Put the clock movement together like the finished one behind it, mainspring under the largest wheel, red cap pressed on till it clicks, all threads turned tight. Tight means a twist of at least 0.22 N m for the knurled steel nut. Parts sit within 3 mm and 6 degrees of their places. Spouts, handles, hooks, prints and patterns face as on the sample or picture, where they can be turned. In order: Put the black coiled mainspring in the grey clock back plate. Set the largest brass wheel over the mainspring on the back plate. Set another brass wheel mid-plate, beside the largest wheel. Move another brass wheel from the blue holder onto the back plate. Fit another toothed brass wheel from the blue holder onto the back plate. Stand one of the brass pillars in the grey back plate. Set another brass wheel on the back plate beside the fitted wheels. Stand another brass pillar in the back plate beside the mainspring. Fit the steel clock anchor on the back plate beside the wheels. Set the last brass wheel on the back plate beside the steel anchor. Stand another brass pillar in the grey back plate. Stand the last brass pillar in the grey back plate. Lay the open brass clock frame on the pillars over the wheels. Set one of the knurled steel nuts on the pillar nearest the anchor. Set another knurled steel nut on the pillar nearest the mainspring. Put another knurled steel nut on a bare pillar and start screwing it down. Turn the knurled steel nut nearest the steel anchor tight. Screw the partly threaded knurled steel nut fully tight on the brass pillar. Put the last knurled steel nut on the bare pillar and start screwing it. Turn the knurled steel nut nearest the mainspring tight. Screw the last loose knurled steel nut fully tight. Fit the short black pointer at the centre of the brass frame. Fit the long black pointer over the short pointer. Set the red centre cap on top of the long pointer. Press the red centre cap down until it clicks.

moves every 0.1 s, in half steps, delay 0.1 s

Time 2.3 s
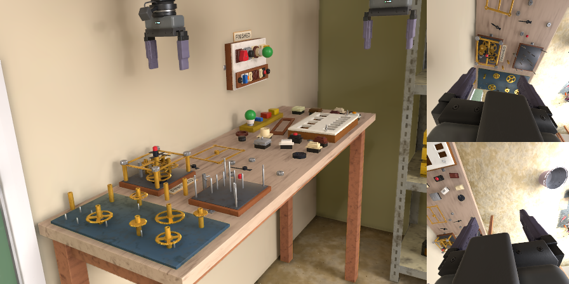C517 R617530539500600500583500444094e632493451 L472534534500600500583500444094e468389542

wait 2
Re512498505
Re521498509
Re519496512
Re517496510
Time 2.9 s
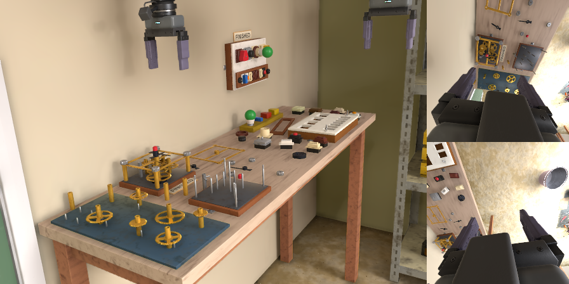C517 R617530539500600500583500444094e635492453 L472535534500600500583500444094e468389542

Re515494513
Re515494513
hold
hold
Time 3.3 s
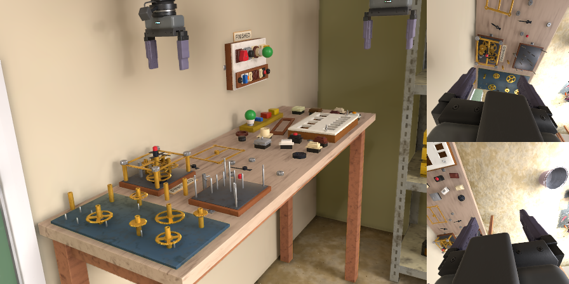C517 R617530539500600500583500444094e638491455 L472534534500600500583500444094e468389542

hold
B500500502
B500500507
B501501513
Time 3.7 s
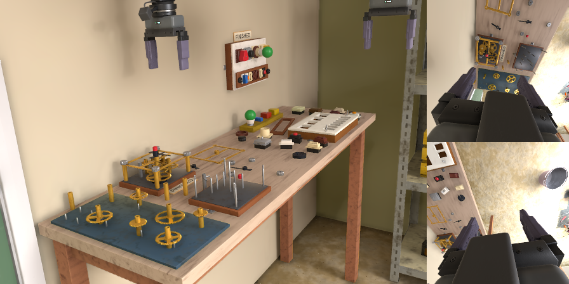C517 R617530539500600500583500444094e638491455 L472534534500600500583500444094e467389541

B502501520
B502501527
B502501534
B503501540
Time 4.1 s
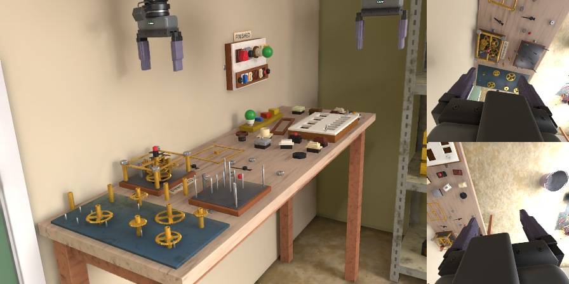C517 R611530542500600500587500450094e637491461 L466534527500600500587500450094e460389533

B503502546
B503502552
B504502557
B504502561
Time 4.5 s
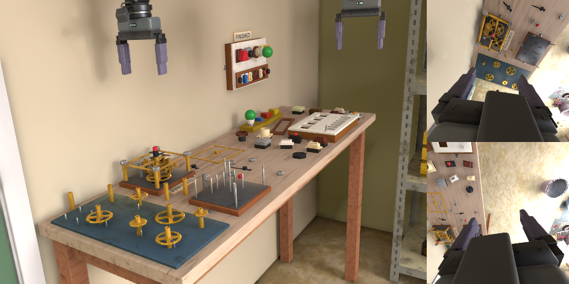C517 R596530548500600500593500464094e635491472 L456534511500600500593500464094e448389516

B504502565
B504503570
B505503574
B505503577
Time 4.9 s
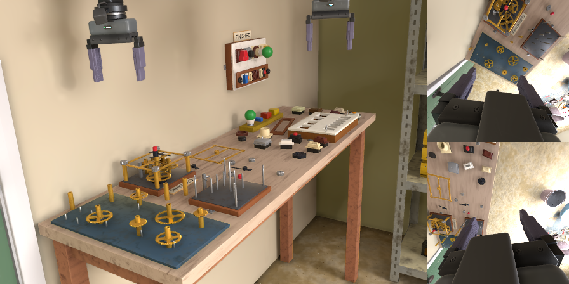C517 R579530551500600500598500481094e631491482 L447535491500600500598500481094e440389496

B505503579
B505503581
B506503582
B506503583
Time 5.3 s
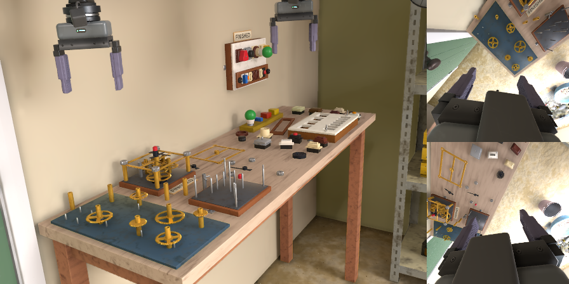C517 R551530551500600500600500508094e618491500 L440534457500600500600500508094e432389456

B505503583
B505503583
B505503582
B506503581
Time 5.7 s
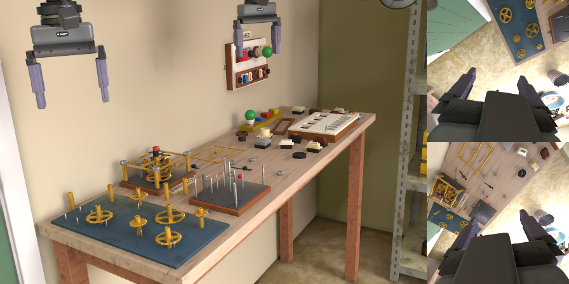C517 R526530543500600500594500533094e604491511 L443534424500600500594500533094e435389422

B506503579
B505503577
B504503573
B504503570
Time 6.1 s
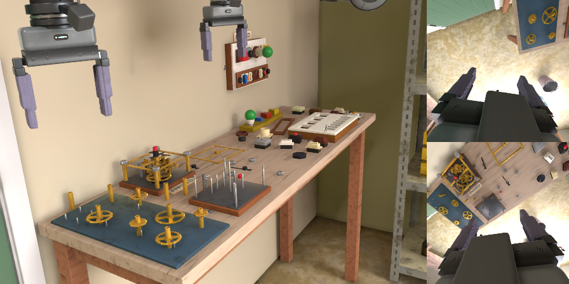C517 R507530533500600500585500552094e592491517 L451534399500600500585500552094e442389398

B505503566
B504502562
B504502557
B503502551
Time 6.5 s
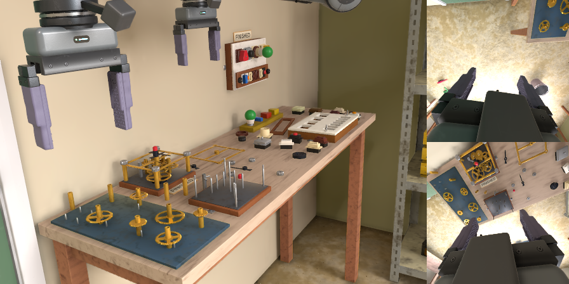C517 R490530517500600500571500570094e575491521 L466534374500600500571500570094e459389369

B503502546
B503501540
B502501534
B502501527
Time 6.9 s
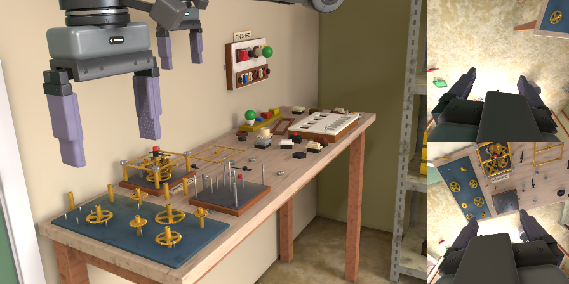C517 R483530507500600500562500578094e568491522 L476534362500600500562500578094e468389359

B502501521
B501500514
B500500508
hold
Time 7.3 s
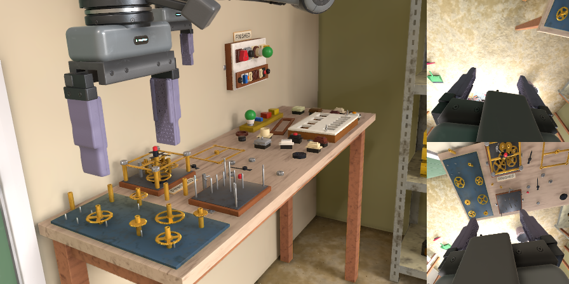C517 R479530502500600500556500583094e563491522 L482534356500600500556500583094e475389352

hold
hold
hold
hold
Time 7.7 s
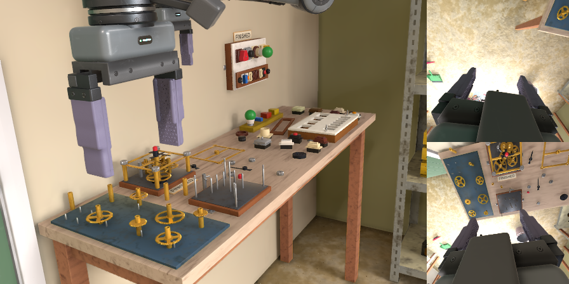C517 R479530501500600500556500583094e563491522 L483534356500600500556500583094e475389352

R500504500 L500504500
R500512500e500512500 L500512500e500512500
R500526500e500528500 L500526500e500526500
R500538500e500540500 L500538500e500538500
R500548500e501544498 L500548500e500548498
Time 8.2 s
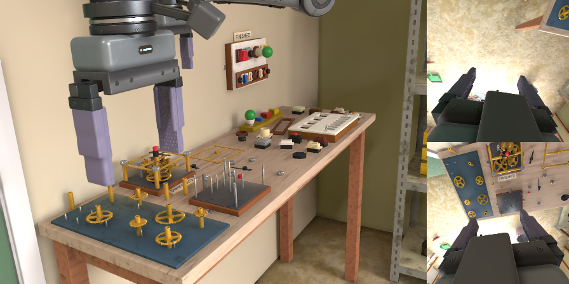C517 R479533501500600500556500583094e563494521 L483538356500600500556500583094e475393352

R500552500e501544498 L500550500e500552498
R502548500e502542500 L502548500e500548498
R500542500e502540500 L500542500e500544498
R500538500e500540500 L500538500e500538500
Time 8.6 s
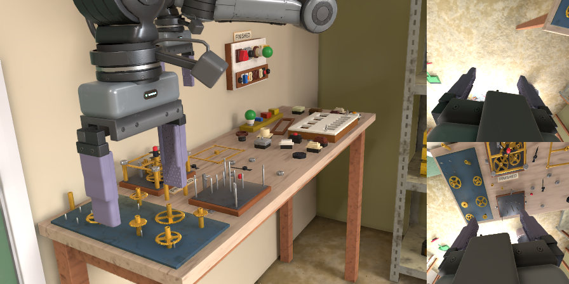C517 R479544501500600500556500583094e563504521 L483548356500600500556500583094e475403351

R500540500e500540500 L500540500e500540500
R500540500e500540502 L500540500e500540500
R500540502e500540500 L500540500e500540500
R498538500e500540500 L500538500e500538500
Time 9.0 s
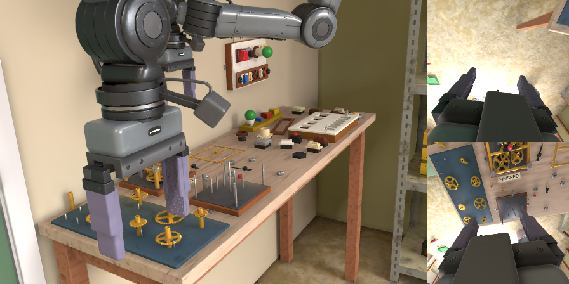C517 R479553501500600500556500583094e563513521 L483557356500600500556500583094e475412351

R500538500e500540500 L500538500e500538500
R500538500e499540502 L500536500e500536502
R500530500e497540505 L500530500e499530504
R500516500e497528505 L500516500e499516504
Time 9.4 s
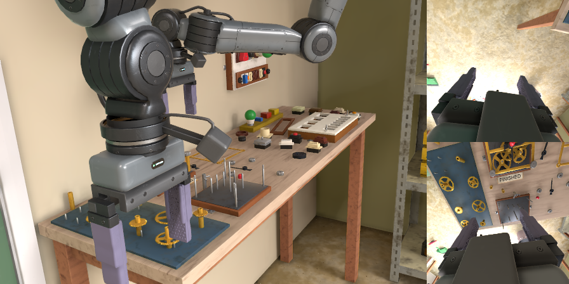C517 R479562501500600500556500583094e563521521 L483566356500600500556500583094e475421351

hold
hold
hold
hold
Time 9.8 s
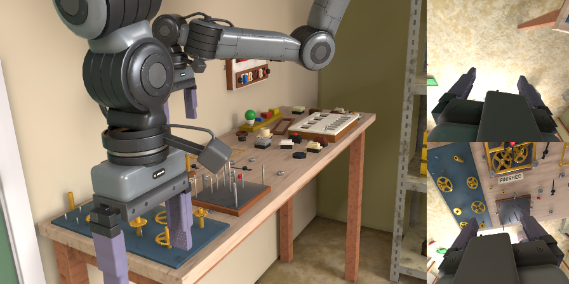C517 R479563501500600500556500583094e563525522 L483568356500600500556500583094e475423352

L500502500
R510504508
R530508523
R554516542
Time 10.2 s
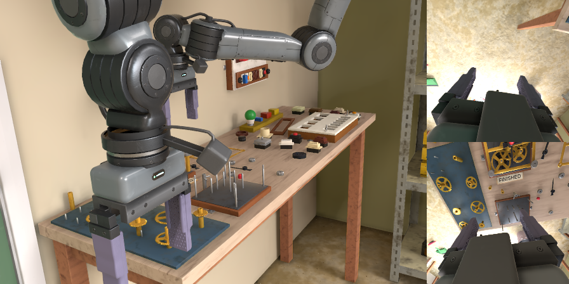C517 R480564503500600500556500583094e563525522 L482568356500600500556500583094e475423352

R572520557
R580522565
R584524566
R584524566
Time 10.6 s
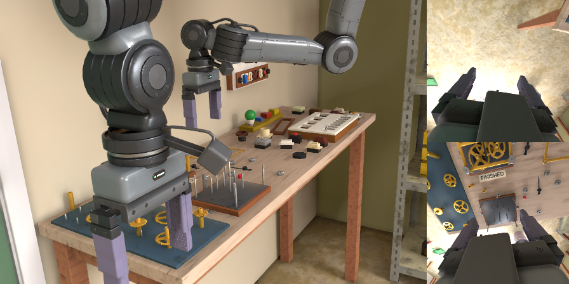C517 R499569517500600500556500583094e584530530 L483568356500600500556500583094e475423352

R584524566
R582524566
R582524566
R579522561e577492493
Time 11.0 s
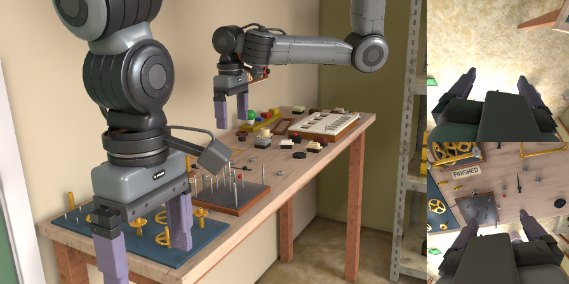C517 R515573530500600500556500583094e599530531 L483568356500600500556500583094e475423352

R571520555e565492488
R555516546e550492484
R539512532
R523506519
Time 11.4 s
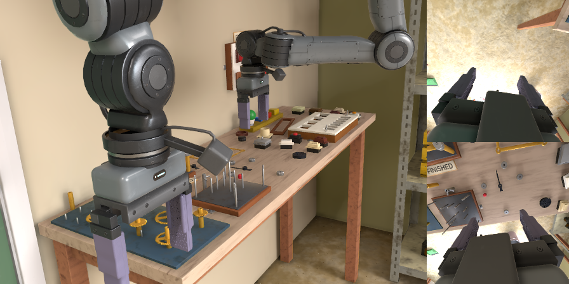C517 R530577541500600500556500583094e615528527 L483568356500600500556500583094e475423352

R510504508
hold
hold
hold
L499502506
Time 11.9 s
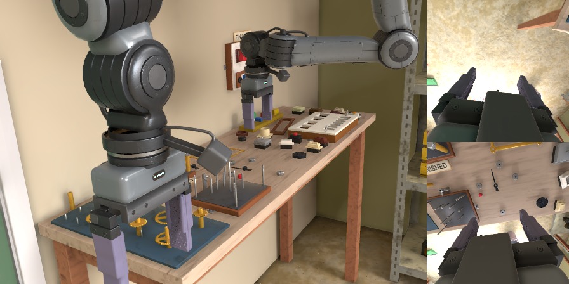C517 R531578542500600500556500583094e616528526 L483568356500600500556500583094e475423352

L499512531504502501500
L502528574512504505500
L505540620518504508500e493558489
L508540657523502509500e491574490
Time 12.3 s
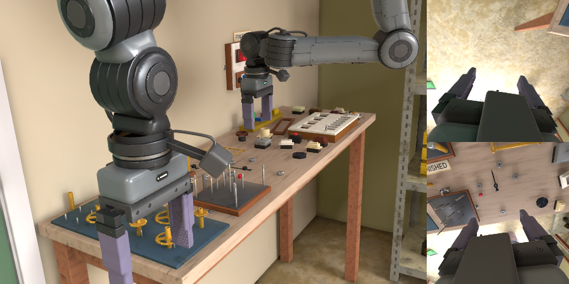C517 R531578542500600500556500583094e616528526 L483571364498600504558498582094e475427350

L509530679526498512500e499584486
L509516679526494512500e508592484
L507502663525492510500e514582488
L502488633521492511500
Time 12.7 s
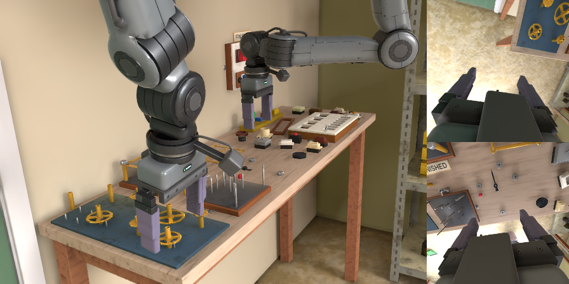C517 R531578542500600500556500583094e616528526 L485578405489596524557486581094e475449347

L500486591515492509500
L500490549509494504500
L500496518
hold
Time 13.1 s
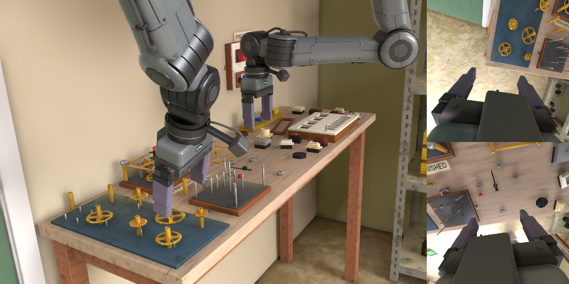C517 R531578542500600500556500583094e616528526 L485575422483593532553481582094e477456347

hold
L500500498
L500500500
L497502505
L495504514501502504500
L493504522501502506500
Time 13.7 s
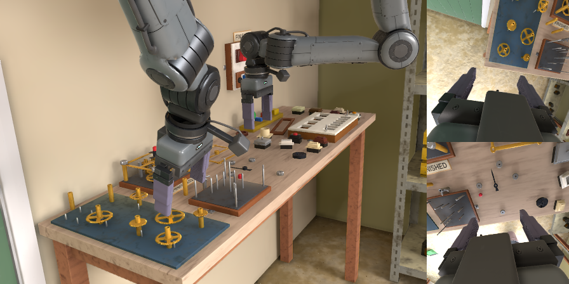C517 R531578542500600500556500583094e616528526 L485576423483593533554481582094e478458347

L491506529500502508500
L487506538500504510500e520544497
L484506545500504510500
L483508547499504511500
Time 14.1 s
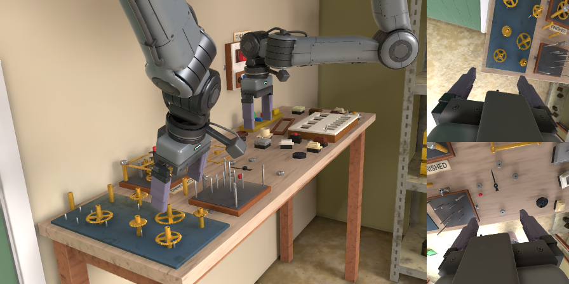C517 R531578542500600500556500583094e616528526 L482577431478591534557484581094e481467346

L477506555499502513500e530566505
L477504557497502513500e537574509
L477502557495500514500e540576513
L473498558495498514500e544578520
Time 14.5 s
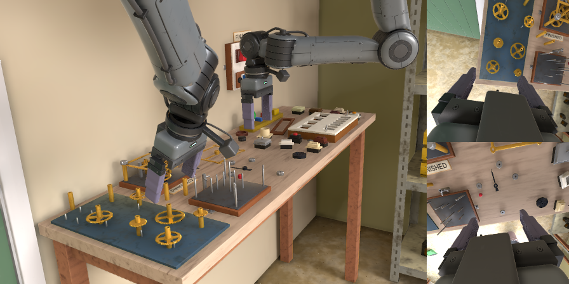C517 R531578542500600500556500583094e616528526 L478578442470590533559491580094e489483349

L473498556495498512500e549580525
L473496550492498508500e553580532
L474494546489496507500e557578538
L477494539488494503500e559574545
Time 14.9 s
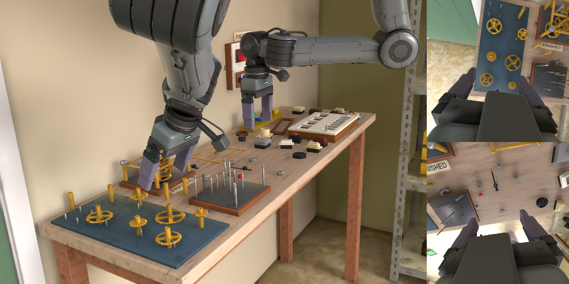C517 R531578542500600500556500583094e616528526 L473578453463589528559499581094e497496353

L481496533487494499500e560570551
L486496528486494495500e561566555
L491498523486494493500e560560559
L496498517487496489500
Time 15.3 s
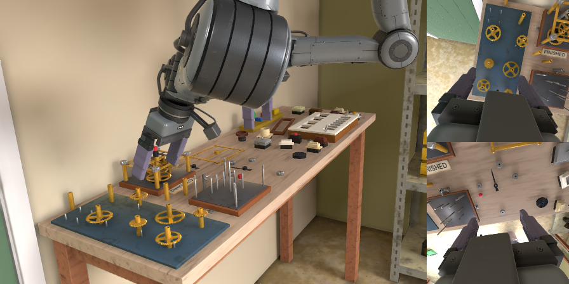C517 R531578542500600500556500583094e616528526 L469577460463591518555507583094e511512364

L505500513486496487500
L510502508488496484500
L512502507489498482500
L520504507491500480500
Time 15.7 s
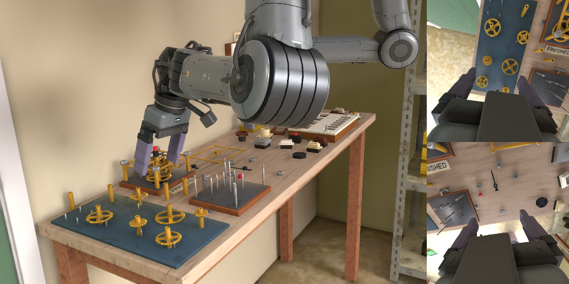C517 R531578542500600500556500583094e616528526 L469577463471596508553509584094e523522377

L522502507493500479500e541520556
L521502503493500481500e535514549
L524502504496500483500e531510544
L524502504498500482500e528508538
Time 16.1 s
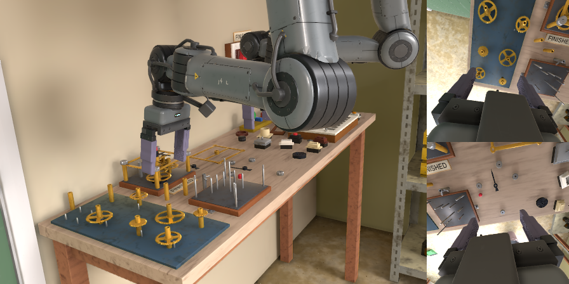C517 R531578542500600500556500583094e616528526 L474577465487599502555506583094e534527391

L519502503499502486500e523506534
L515500502498502490500
L511500501498500492500
L507500502
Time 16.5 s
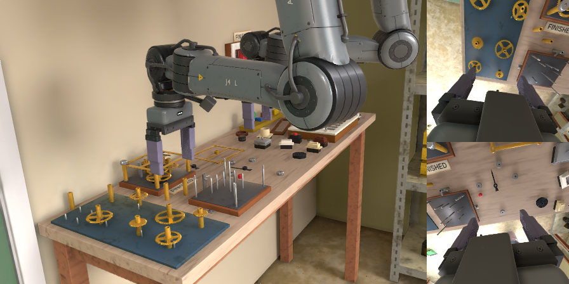C517 R531578542500600500556500583094e616528526 L479578465498600500556501583094e540528399

L502500501500500498500
hold
hold
hold
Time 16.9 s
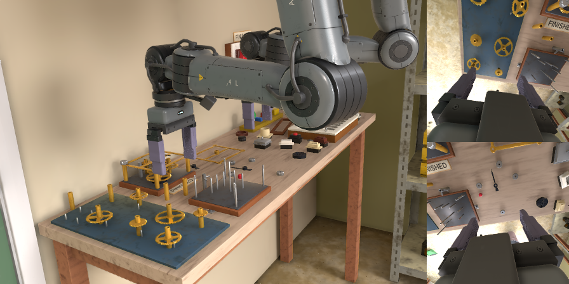C517 R531578542500600500556500583094e616528526 L479578466500600500556500583094e540528399

hold
Re502500485
Re504500468
Re505500462
Re503502462
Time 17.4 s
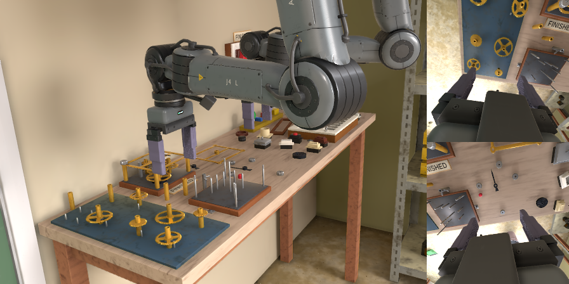C517 R531578542500600500556500583094e617528521 L479578466500600500556500583094e540528399

Re501502463
Re497500464
Re495500464
Re492500467
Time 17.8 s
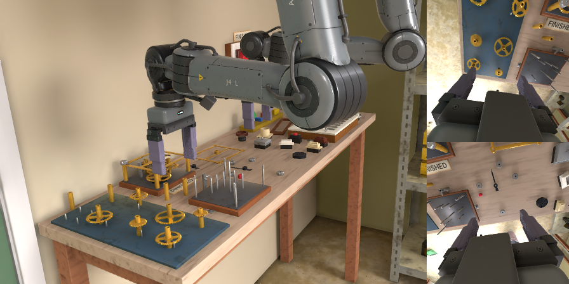C517 R531578542500600500556500583094e616528513 L479578466500600500556500583094e540528399

R508502506500500500467e497498470 L497508505500500500460
R521508519e506496474 L489522515500500500460
R539518532 L481542525500500500460
R552526545 L475562531
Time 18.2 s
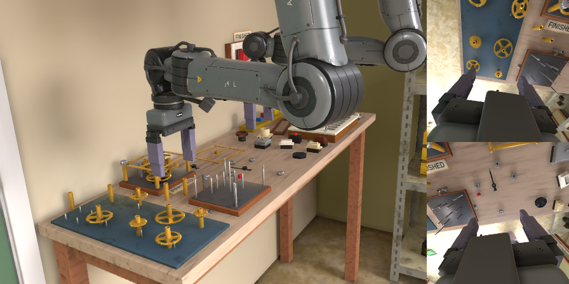C517 R533579544500600500556500583094e616528508 L478580467500600500556500583094e539529401

R562534553 L476570529500500500460
R565538556 L483566523502500500460
R565542556 L489556515
R565544556 L494542508
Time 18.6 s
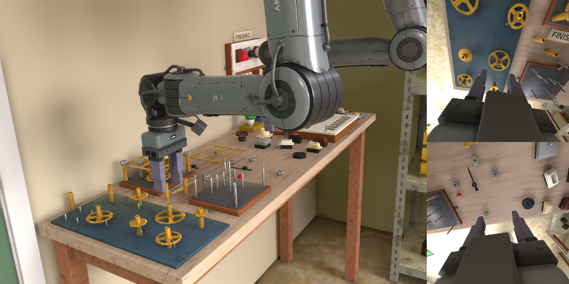C517 R546586555500600500556500583061e617526499 L473594473500600500556500583040e534530407

R562550553 L497526503
R558554550
R549556541
R537556532
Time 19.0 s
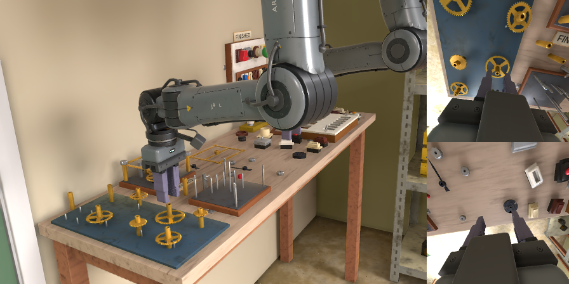C517 R560597566500600499556501583061e611526494 L472601474500600500556500583027e533531408

R524550521
R511538512
R505524505
hold
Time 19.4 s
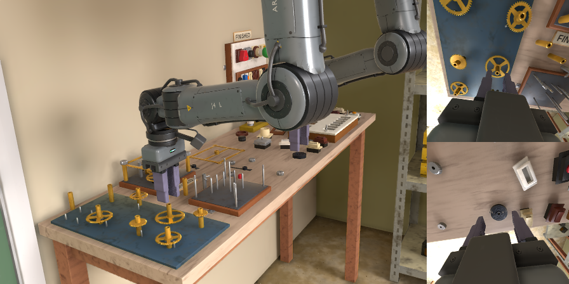C517 R566608572500600500556500583061e609527496 L472600474500600500556500583027e533531408

R500502500
R500500500500498500500
R500500500
hold
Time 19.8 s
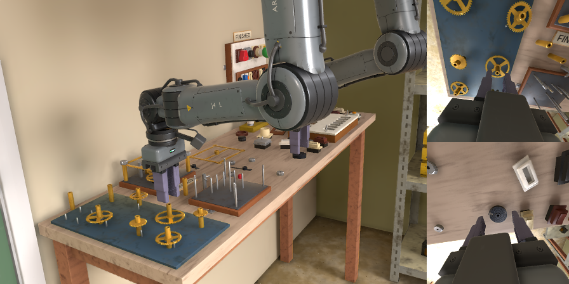C517 R566609572500600500556500583061e609527497 L472600474500600500556500583027e533531408

hold
R500514498
R500526498
R500522500
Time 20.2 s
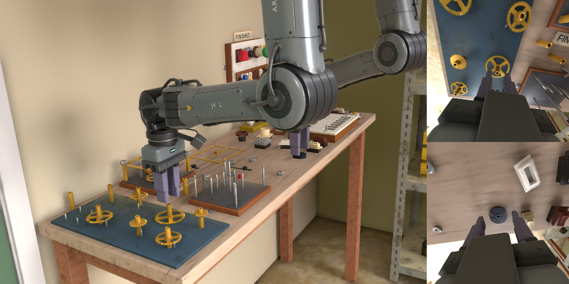C517 R566612571500600500556500583061e609528497 L472600474500600500556500583027e533531408

R500514502500500500460
R500508502500500500460
R500504500500500500460
hold
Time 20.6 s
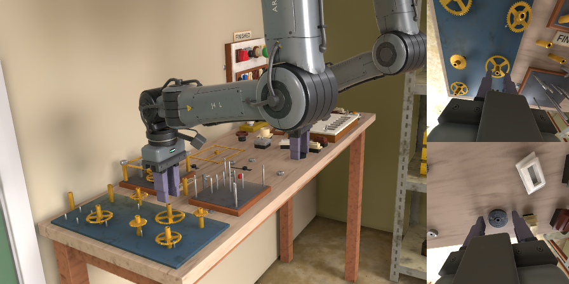C517 R566614572500600500556500583061e609528498 L472600474500600500556500583027e533531408

hold
R500500500500500500460
R500500500500500500490
R500500500500500500490
R500500500500500500490
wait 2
R494478491
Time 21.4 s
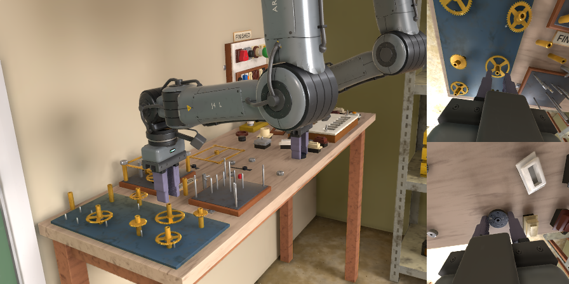C517 R566614572500600500556500583044e609528498 L472600474500600500556500583027e533531408

R486458479
R471450456
R458450436
R446454425
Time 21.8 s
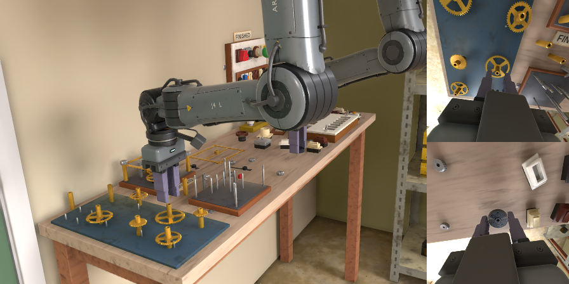C517 R562607567500600500556500583044e612526495 L472600474500600500556500583027e533531408

R444460421
R443464417
R442468415
R442472415
